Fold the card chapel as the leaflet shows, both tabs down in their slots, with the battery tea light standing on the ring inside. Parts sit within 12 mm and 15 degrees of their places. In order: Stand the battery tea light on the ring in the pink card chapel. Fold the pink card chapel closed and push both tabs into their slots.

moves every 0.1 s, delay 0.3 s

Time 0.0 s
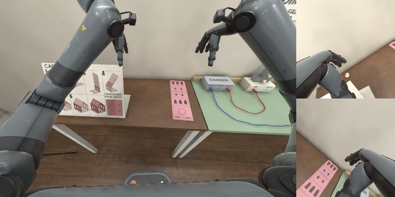C549 R565553353500600500498500600096t517487622i529606624m506607625r482607621e617560277 L474554357500600501503501400096t517513622i529394623m506393625r482393621e416568297

hold
B503500505
B510500519
L499501501 B518501537
R497502504 L497502503 B525501553
R495501504 B531502562
L497501501 B532502564
B530502559
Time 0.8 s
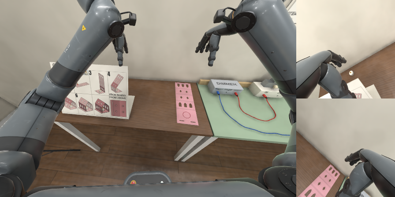C549 R565553353499600501498499600096t517487622i529606624m506607625r482607621e617560278 L474554357500600501503501400096t517513622i529394623m506393625r482393621e416568298

L500499498 B525501547
B518501533
R502499497 B509500517
R503499497 L503498498
hold
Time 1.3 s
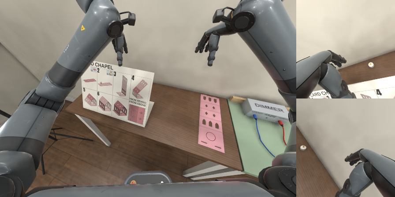C549 R565553353500600500498500600096t517487622i529606623m506607625r482607621e618560277 L474554357500600500503500400096t517513622i529394623m506393625r482393621e417568296

hold
hold
hold
hold
hold
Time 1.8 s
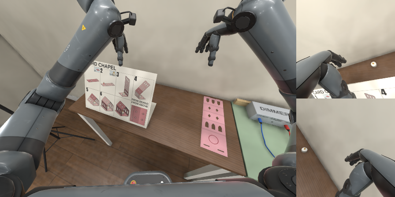C549 R565553353500600500498500600096t517487622i529606623m506607625r482607621e617560278 L474554357500600501503501400096t517513622i529394623m506393625r482393621e416568297

R494511504501493499500t500501500i500499500m500499500r500499500 L503499490500508500500e488496495
R486522510502486498500t500506502i499494501m500493500r501493500 L505500482500516500500e478491490
R482528513502483497500t500511502i499489501m500488500r501488500 L505501479500519500500e474488487
R481529514502482497500t500514501i499486501m500488500r501489500 L506501478500519500500e474486486
R481530514503482498500i499492500m500494500 L506501478499519499500e476486485
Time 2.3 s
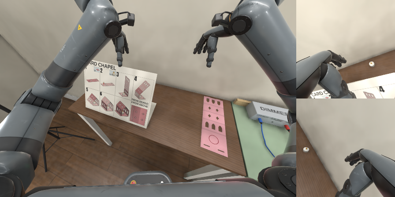C549 R562557355501600502487499599096t517489622i529603624m506605625r482604621e617563278 L475554353500600501491501400096t517513622i529394623m506393625r482393621e411566295

R482530513503482498500t500507500i500497500m500499500r500495500 L507500478499519499500e483491488
R482530513503482497500t500500499i500499500m500498500r500498500 L507500478499519499500e489500491
R483529514503482497500t500504500i500498500m500499500r500496500 L507501479500519500500
R482529514503482497500t500515500i499492500m500496500 L506500479500519500500
R481530514502482498500t500501500i500498500m500498500r500498500 L507500478499519500500
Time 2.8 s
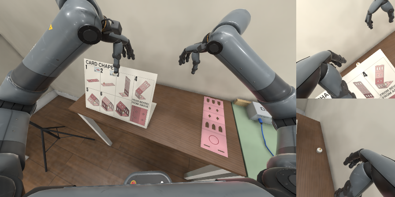C549 R552574363506600507454496589072t517504624i528591625m506594625r483592621e614571279 L479554341500600501456501410096t517513622i529394623m506393625r482393621e401561289

R481530514502482498500m500496500r500499500 L507500478499519500500
R480530515503482497500m500498500 L506500479499519499500
R477531516503482497500 L506501479499518499500
R474532517503482498500i500501500 L506501479500518500500
R471532519503482498500 L506500479500519500500
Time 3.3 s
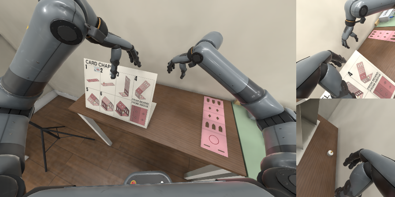C549 R542590372508599514426497568066t517506624i527588625m506590625r484589621e607576284 L482555329500600501427500431096t517513622i529394623m506393625r482393621e400565287

R467532521503483497500 L506500480499518500500
R462530522502485498500 L503500488499511500500
R459527522502489499500
R460522522502492499500
R462518520501494499500
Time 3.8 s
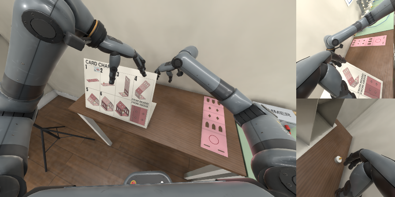C549 R524608383508598520408499540068t517505623i527589625m506589625r484589621e593580293 L485555319500600501410500457096t517513622i529394623m506393625r482393621e400568287

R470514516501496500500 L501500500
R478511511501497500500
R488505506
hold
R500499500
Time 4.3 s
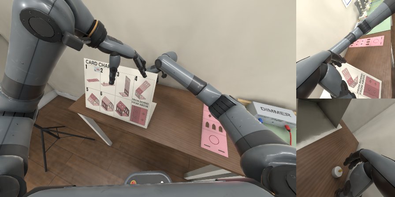C549 R507618392507597523404500529068t517505623i527589625m506589625r484589621e575579302 L485555319500600500410500457096t517513622i529394623m506393625r482393621e401567287

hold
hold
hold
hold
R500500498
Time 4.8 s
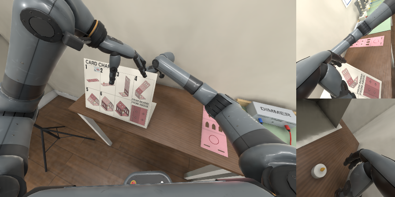C549 R505618393507597523404500529068t517505623i527589625m506589625r484589621e573579302 L485555319500600500410500457096t517513622i529394623m506393625r482393621e401567287

R500501489497499501500
R500503479493498502500
R500504471490498503500 L500500499
R500504468489498503500
R500503472491498502500
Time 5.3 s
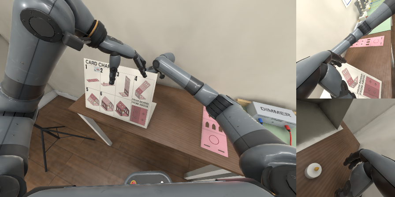C549 R505619388505598518404500528068t517505623i527589625m506589625r484589621e576581301 L485555319500600500410500457096t517513622i529394623m506393625r482393621e401568287

R500503479493499502500
R500502488495500501500
hold
hold
hold
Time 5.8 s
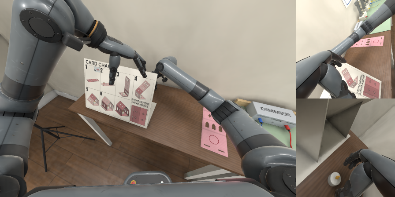C549 R505621375501600504403500526068t517505623i527589625m506589625r484589621e581584297 L485555319500600500410500457096t517513622i529394623m506393625r482393621e401568287

R500508499t500506500i500495500m500494500r500495500
R500516498t500512500i499489500m500489500r501489500
R500518498t500513500i499489500m500488500r501488500
R500516499t500511500i499488500m500488500r501488500
R500512500t500510500i499488500m500488500r501488500
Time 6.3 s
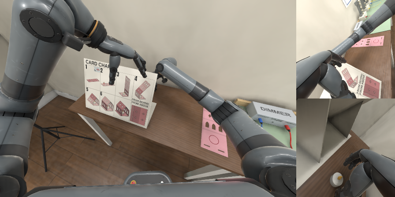C549 R505624374501600504403500526057t517510623i527584625m506584625r484584621e580586297 L485555319500600500410500457096t517513622i529394623m506393625r482393621e401568287

R500509500t500509500i499487500m500488500r501488500
Rt500509500i499494500m500495500r500495500
R500502500t500497500i500500499m500494500r500494500
Rt501504499i500495498m500499499r500495500
Rt501509498i499492498m500498499
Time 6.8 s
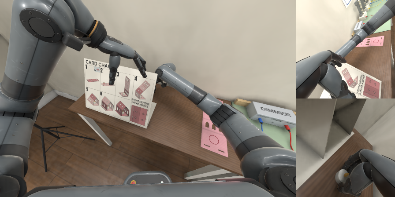C549 R505630374501600504403500526030t516522624i526570626m506567625r486567621e580588296 L485555319500600500410500457096t517513622i529394623m506393625r482393621e401568287

Rt501513497i499492499
Rt501510498i499494499
R500499500
R500498500i499493498
R501494499
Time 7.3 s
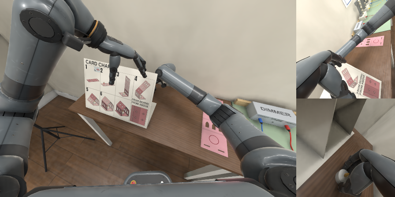C549 R505630374501600504403500526030t516522623i526569625m506567625r486562621e580588296 L485555319500600500410500457096t517513622i529394623m506393625r482393621e401568287

R504490498e507494501
R510487496
R517486494
R524486490
R529485487
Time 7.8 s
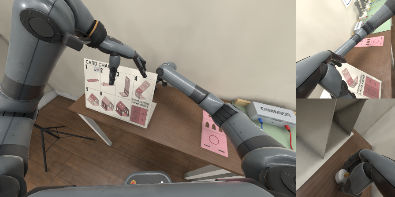C549 R507626373501600504403500526030t516522623i526569625m506567625r486562621e583586296 L485555319500600500410500457096t517513622i529394623m506393625r482393621e401568287

R531486485t502510498i499492499m500498499
R531489484t502512498m500497499
R528492485t502513498i499490498
R523494488
R513496493499499499500
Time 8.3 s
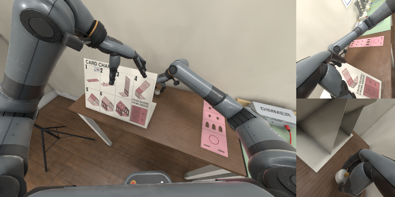C549 R522619366501600504403499526030t517522623i526569625m506567624r486562621e596585288 L485555319500600500410500457096t517513622i529394623m506393625r482393621e401568287

hold
R500500500500500500500
hold
hold
hold
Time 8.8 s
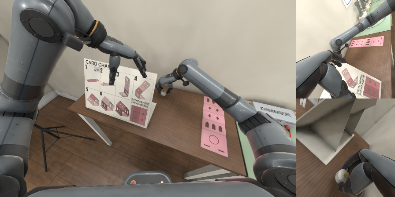C549 R529617363501600504403500525029t517522624i526569625m506567624r486562621e601585285 L485555319500600500410500457096t517513622i529394623m506393625r482393621e401568286

hold
B499500496
B498500487
B496500472
R502499499 B493500458
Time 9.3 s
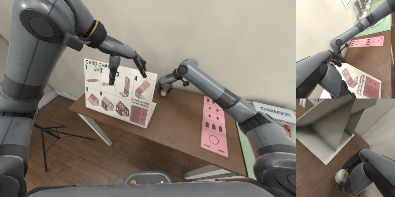C549 R529617363501600504403500526029t517522624i526569625m506567624r486562621e601585285 L485555319500600500410500457096t517513622i529394623m506393625r482393621e401568286

B490500446
L502499499 B489501436
R501500499 B488501429
R501500500 L501500500 B487501426
B486501426
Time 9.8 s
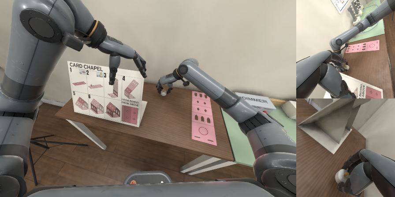C549 R529617363501600504403500526029t517522624i526569625m506567624r486562621e601585285 L485555319500600500410500457096t517513622i529394623m506393625r482393621e401568287

B487501427
B488501431
B489501439
B490501450
B493500462
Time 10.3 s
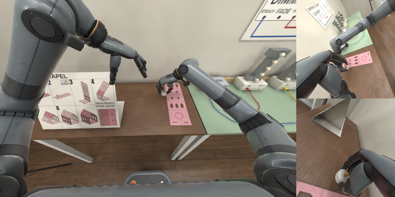C549 R529617363501600504403500526029t517522624i526569625m506567624r486562621e601585285 L486555319500600500410500457096t517513622i529394623m506393625r482393621e401568287

R498500500 B495500475
L498500500 B498500489
R497500500 L497500500
hold
hold
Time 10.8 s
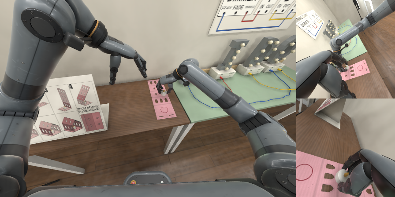C549 R529617363501600504403500526029t517522624i526569625m506567624r486562621e601585285 L485555319500600500410500457096t517513622i529394623m506393625r482393621e400568287

R501500500
hold
hold
hold
R500500489500496500500 L501514501500502500500
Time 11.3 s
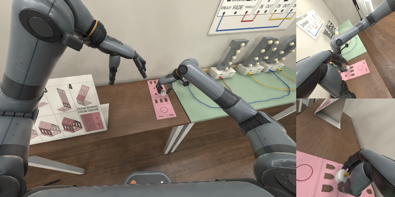C549 R528617363501600504403500526029t517522624i526569625m506567624r486562621e601585285 L485555319500600500410500457096t517513622i529394623m506393625r482393621e400568287

R501501477500492500500 L502529502500504500500
R501502467500489500500 L503540503500506501500
R501503462500487500500 L503545503500507501500
R501507461500487500500 L503549504500507501500
R501512466499488500500 L503549504500508501500
R501518477499492499500 L504550504499508500500
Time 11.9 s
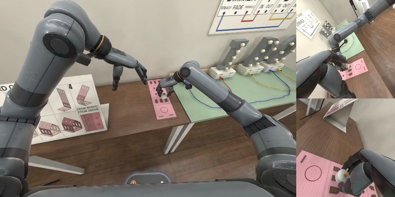C549 R529618352500600504401500513029t517522624i526569625m506567624r486562621e607586279 L486569321499600500407499463096t517513622i529394623m506393625r482393621e399576282

R500522489499496500500 L504549504500507500500
R500520497 L503546504500506501500
R500514499 L502541503500506501500
R500507499 L502533503500505500500
L502526502500504500500
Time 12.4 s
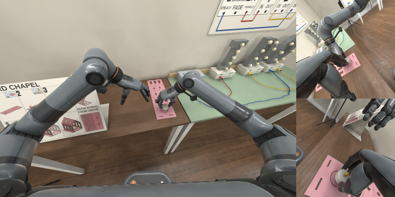C549 R529627339500600503400500498029t517522624i526569625m506567624r486562621e609589273 L488596323498600499403497477096t517513622i529394623m506393625r482393621e399587274

L501514501
L500505500
hold
hold
hold
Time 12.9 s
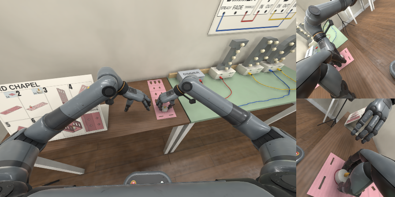C549 R529629339500600503400500498029t517522624i526569625m506567624r486562621e609589272 L489610324497600499401497484096t517513622i529394623m506393625r482393621e399591272

hold
Rt501507499i500495499m500499500 L502501501
Rt500501500i500499500m500499500 L503502501
Rt500499500i500501500m500501500r500501500 L504503502500501501500
R500500500t500498500i500502500m500502500r500502500 L504503502
R500497500t500498500i500502500m500503500r500503500 L504502502
R500493500t500498500i500503500m500503500r500504500 L504502501
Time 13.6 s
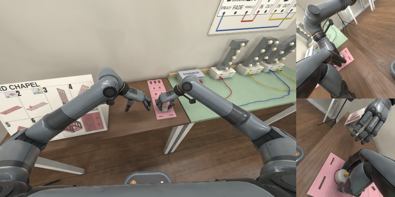C549 R529629339500600503400500498031t516521624i526570625m506567625r486562621e609589272 L490610325497600499401496484096t517513622i529394623m506393625r482393621e400591273

R500487500t500493500i501508500m500509500r499512500 L504503501
R500482501t501489500i501512500m500514500r498518500 L503503501
R499479507t501485500i501515500m500516500r498522500 L503502501500500501500
R498479512t500483500i502516500m500518500r498517500 L503502502
R498487509t500484500i502516500m500518500r498517499 L502502502
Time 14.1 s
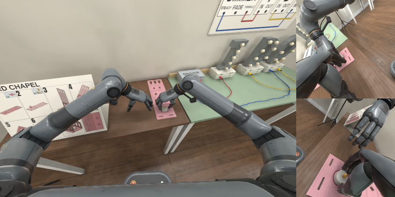C549 R529625339500600503400500498043t516516624i526577625m506574625r485571621e610588273 L492612326496600499401496484096t517513622i529394623m506393625r482393621e402591274

Rt500483498i502516499m500518500r498519500 L501501500
Ri501511498m500513500
Rm500507499
hold
hold
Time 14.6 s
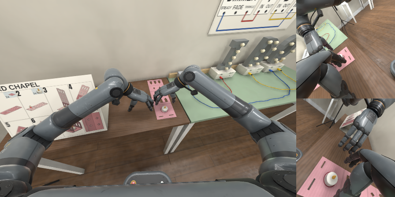C549 R528619342500600503400500498095t517491623i529603625m506603625r482602622e608586277 L493613326495600499401495484096t517513622i529394623m506393625r482393621e403591275

Rm500488501r501494501
Rm500457489r503470498
Rm500442465r505440476
Rm500456456r504443450
Rm500480466r502467453
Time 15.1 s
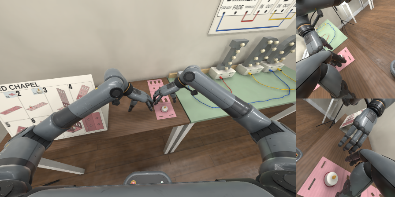C549 R528619342500600503400500498094t517487622i529606624m506590624r483596623e608586277 L493613326495600499401495484096t517513622i529394623m506393625r482393621e403591275

hold
Rm500498493r500499491
Rm500499496r500500495
Rt500506502i500499501r500501496
R501501507500499500500t500513502i499493502 L503502501
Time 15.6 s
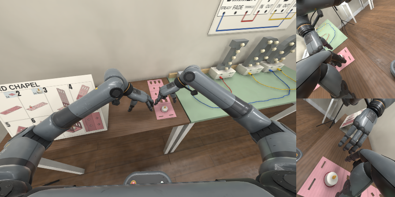C549 R528619342500600503400500498072t517487622i529606624m506544578r487539571e608586277 L493613326495600499401495484096t517513622i529394623m506393625r482393621e403591275

R503504517500498500500t500516499i499489501m500500499 L506505503500500501500
R503506523499497501500t500513496i499486499 L508506504
R503506525t500510491i499489497 L509506505
R503505524500498501500t500511486i499489490 L509506504500500501500
R503505523500497501500t500507491i499488486 L508506503
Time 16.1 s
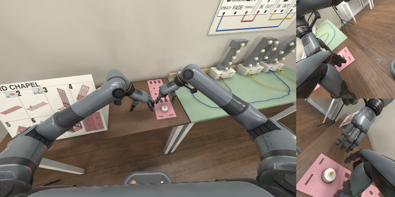C549 R529620349499600503400499495049t517503622i528593625m506544575r487540567e605586280 L495614327494600499401494484096t517513622i529394623m506393625r482393621e405592276

R503505523500497501500t500504494 L508507503500500501500
R503505524500498501500t500502497i500497493 L509507504500500501500
R504505524500498501500t500502499i500501501 L508506505
R504505524500497501500t500500499i500501500 L508506503500500501500
R503505524499497500500t500501499i500499499 L506504502
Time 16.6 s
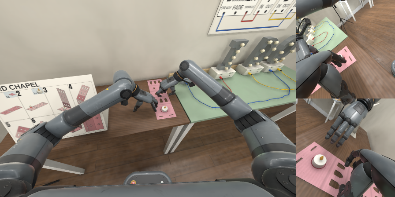C549 R531623362497600501401497490030t517514609i527577610m506544575r487540567e597585288 L500618329492600499402492484096t517513622i529394623m506393625r482393621e409593279

R502505524499498500500
R503506523500498501500
R503506522500498501500
R502503515
R501501507
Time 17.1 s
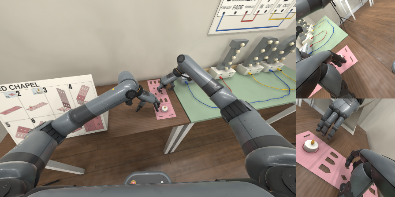C549 R533627374496600499401496485028t517516608i527577609m506544575r487540567e585580298 L502620330491600499402491484096t517513622i529394623m506393625r482393621e411593281

R501500501501500500500
hold
hold
R500506500 L502505500
R500514499 L504511501
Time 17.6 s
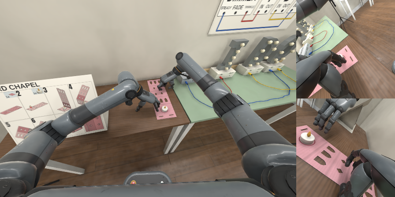C549 R534628378495600499401495484028t517516608i527577609m506544575r487540567e580578301 L502620330491600499402491484096t517513622i529394623m506393625r482393621e411593281

R500516498 L504513501
R500513499 L502512501
R498509499 L500510500
R496505499 L499508499
R497502499 L500505499
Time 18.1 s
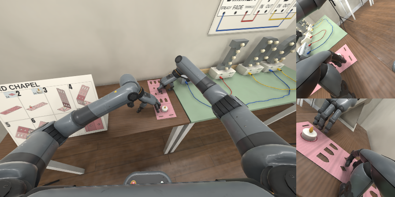C549 R534634378495600499401495484028t517516608i527577609m506544575r487540567e579580300 L503625331491600498402491484096t517513622i529394623m506393625r482393621e412595280

L500502500
R500501500
hold
Rt500501500i500499500
Rt500505500i500495500 L500505500
R501502501 L500509500
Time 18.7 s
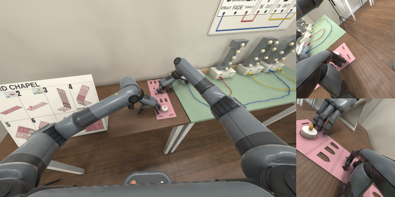C549 R533635378495600499401495484028t517516607i527577609m506544575r487540567e579580300 L503627331492600499402492484096t517513622i529394623m506393624r482393621e412596280

R502502501t500505500i500495500 L499510500
R503501501i500496500 L499510500m500498501
Ri500496500
R503502502t500502500i500496500
Rt500502500i500496500 Lm500497501
Rt500503500i500500501
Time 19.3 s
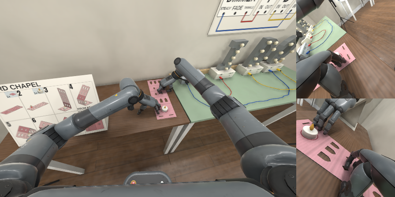C549 R534635378496600499401495484019t517522607i526570609m506544575r487540567e579580301 L504628331494600500401494484096t517513622i529394623m506394624r482393621e412596279

Rt500503500i500501500
Rt500502500i500496499r500500499
Rt500507498i499490496m500500497r500500497
R500496500506500501500t501512496i499484493 Lm500496502
R501487498514500502500t502514495i499484492m500500497r500500497e533510482
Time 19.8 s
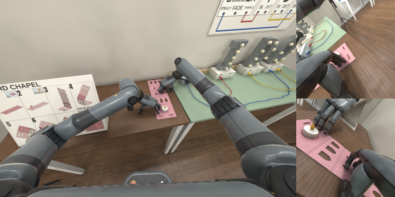C549 R534635378495600499401495484015t517525607i526569609m506544575r487540567e579580301 L504628331495600500401495484096t517513622i529394623m506394624r482393621e412596279

R502482496517500503500t502516495i499484492m500500497r500500497 L500510500
R502483494518499504500m500500497r500500497
R501484492519499504500m500500497r500500497 Lm500496500
R501485491519499503500m500500497r500500497
R502485489518499503500 Lm500495500
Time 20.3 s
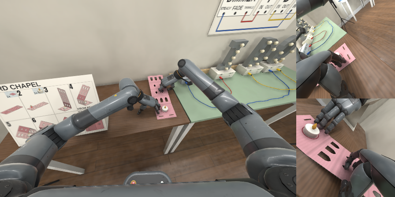C549 R534628378492597524401496483015t517524608i526568610m506544570r487540562e593585292 L504628331495600501401495484096t517513622i529394623m506394625r482393621e412597279

R502486488518499504500i499484491m500500497r500501497 Lm500495500
R502488487518498504500
R502489486518498503500m500500497
R502491485518499503500t502516494m500501498r500501499 Lm500495500
R502492485518499503500
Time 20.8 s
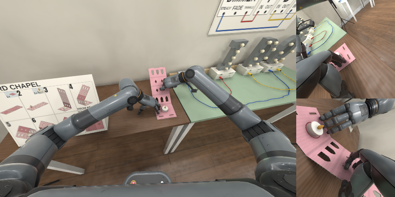C549 R535619373487581557402496482015t517524608i526567610m506544566r487541558e606590276 L504628331495600501401495484096t517513622i529394623m506394625r482393621e412597278

R502493484518498503500
R502494483518498503500
R502496483518499503500 Lm500495499
R502497483518499502500
R502499483519499502500
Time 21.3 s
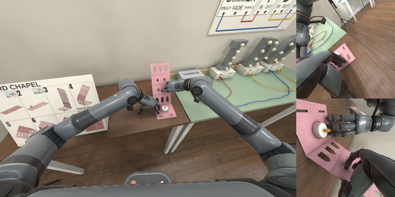C549 R536611366482555582402497481015t517524608i526567610m506545564r487542557e613596258 L504628331495600501401495484096t517513622i529394623m506393625r482393621e412597278

R502500483518499502500 Lm500495500
R501502493507499501500 Lm500495501
R499505508491499498500
R497508518482499496500 L500509501
R497509520480499496500
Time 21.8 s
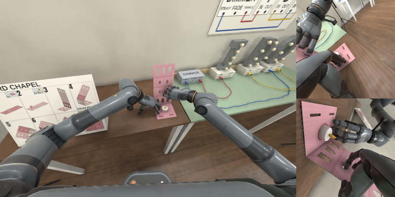C549 R537608359481527594402498480015t517524608i526567610m506545564r487542557e615599243 L504628332495600501401495484096t517513622i529394623m506393624r482393621e411597279

R497511518480499496500
R498512517480499496500
R498513517479499496500
R498514516479499496500
R499511510485499497500
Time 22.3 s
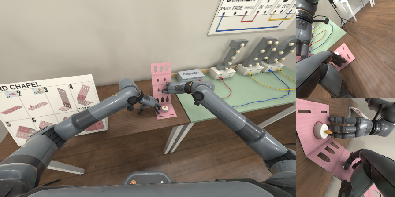C549 R536612367482558579402497481015t517524608i526567610m506545564r487542557e613594261 L504628331495600501401495484096t517513622i529394623m506393624r482393621e412597279

R500507504
hold
R500504500 Lm500496501
Rt503516494r500501500
Rt503515496i499486496
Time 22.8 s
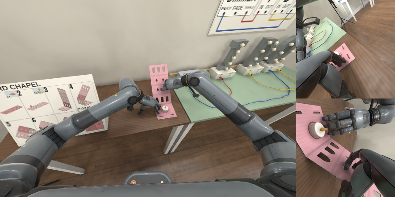C549 R535616371485574566402496481015t517524608i526567610m506545564r487542557e610591271 L504628331495600500401495484096t517513622i529394623m506392624r482393621e412596279

Rt502504507i500500509m500500502r500500501
Rt501491514i502520516m500499505r500499503
Rt498470513i503536512m500498508r500497507
Rt500467507m500500506r500498508
Rt500474499m500500506r500499507
Ri501507498 Lm500496500
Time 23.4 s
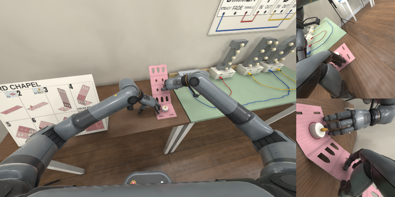C549 R535616371484574565402496481024t518521619i526578624m506544567r487542559e610591271 L504628331495600501401495484096t517513622i529394623m506393625r482393621e412596279

Rt500494499m500500503
Rt500497499i500503499
hold
Rt500502500i500499500
R505499502497503504500t500507502i499494501
